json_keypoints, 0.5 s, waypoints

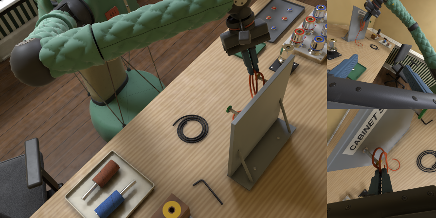R 863 -231 225, 38 -14 -91, -67 -72 -18, 4. L 622 186 198, 14 -98 -12, -97 -16 20, 110. Camera 1057 -813 878, -41 44 -80, 83 54 -13
{"right": {"points": [816.9, -214.7, 334.8, 871.0, -222.5, 227.3, 854.8, -239.7, 223.1]}, "left": {"points": [605.0, 303.5, 212.8, 559.3, 174.9, 211.3, 684.9, 196.3, 185.6]}}

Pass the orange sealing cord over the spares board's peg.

{"right": {"points": [823.8, -211.8, 348.0, 879.8, -220.4, 241.5, 861.4, -235.5, 235.8]}, "left": {"points": [604.8, 303.4, 212.9, 559.1, 174.8, 211.3, 684.8, 196.1, 185.7]}}
